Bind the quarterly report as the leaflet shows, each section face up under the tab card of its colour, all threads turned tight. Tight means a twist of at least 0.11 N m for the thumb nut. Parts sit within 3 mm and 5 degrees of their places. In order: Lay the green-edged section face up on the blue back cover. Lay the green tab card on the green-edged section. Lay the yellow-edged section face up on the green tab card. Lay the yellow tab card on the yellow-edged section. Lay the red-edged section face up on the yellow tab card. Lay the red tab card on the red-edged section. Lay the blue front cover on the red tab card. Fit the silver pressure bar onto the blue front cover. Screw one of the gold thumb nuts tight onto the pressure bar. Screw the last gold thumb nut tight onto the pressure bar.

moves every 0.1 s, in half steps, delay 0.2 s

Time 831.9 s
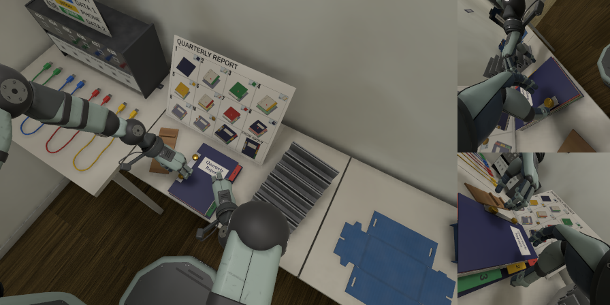C566 R487697306492590543484456589069t511487601i520568606m505569605r492533556e507601260 L454692320505600499406506533046t513489605i519430605m505431605r491466554e401587314

R507436449e511460493 L478438465492476474500i500501500e402484496
R504450457t500505500e523472487 L482450473493480477500e426490494
R504466470e534484482 L487466481497488484500e453496495
R505484485e521496488 L495482490498494493500
R502496494e506502496
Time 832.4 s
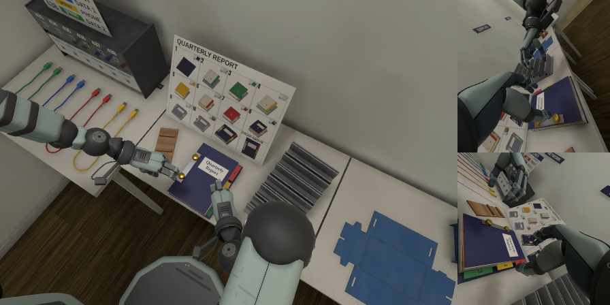C566 R488681294492590543484456589050t512507605i520570606m505571605r492533556e512589258 L449677312528596496405529514050t513492605i520429605m505429605r491466555e381579312

Re503500499
hold
hold
hold
hold
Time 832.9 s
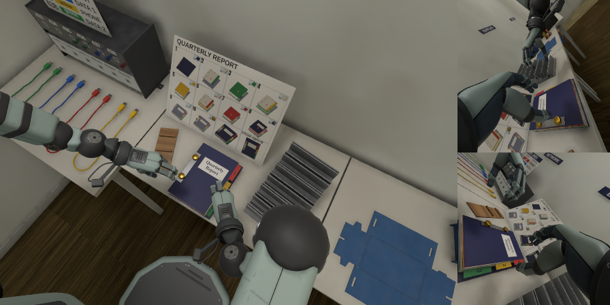C566 R488679293492590543484456589050t513508605i520570606m505571605r492533556e516588256 L448675311530595496405530512050t513492605i520429605m505429605r491466555e378578311

R501500496
L501498496
R501502496 L499498496
hold
hold
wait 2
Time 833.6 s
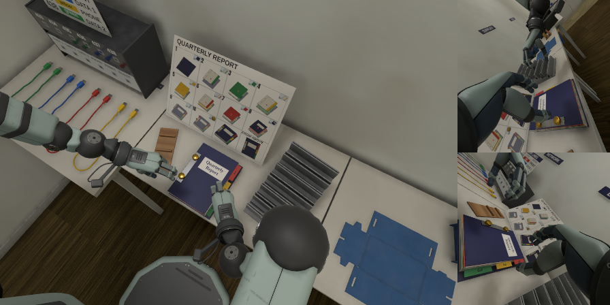C566 R489680293492590543484456589050t513508605i520570606m505571605r492533556e516589256 L448675311530595496405530512050t513492605i520429605m505429605r491466555e378578311

hold
hold
hold
hold
hold
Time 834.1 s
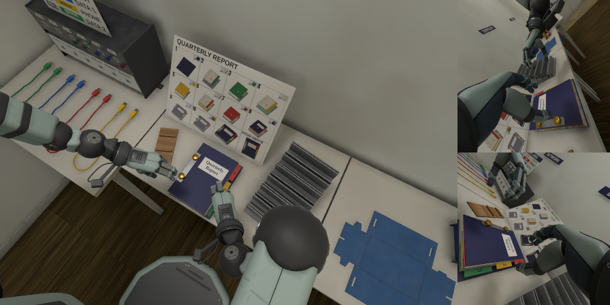C566 R489680293492590543484456589050t513508605i520570606m505571605r492533556e516589256 L448675311530595496405530512050t513492605i520429605m505429605r491466555e378578311

hold
hold
hold
hold
hold
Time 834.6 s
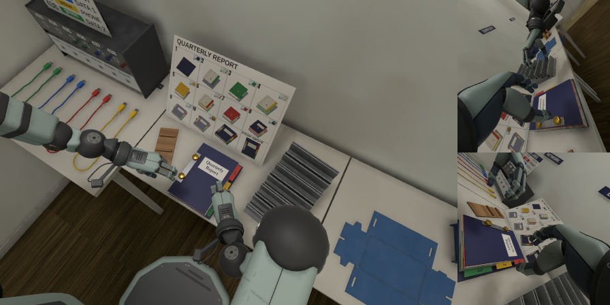C566 R489680293492590543484456589050t513508605i520570606m505571605r492533556e516589256 L448675311530595496405530512050t513492605i520429605m505429605r491466555e378578311

done
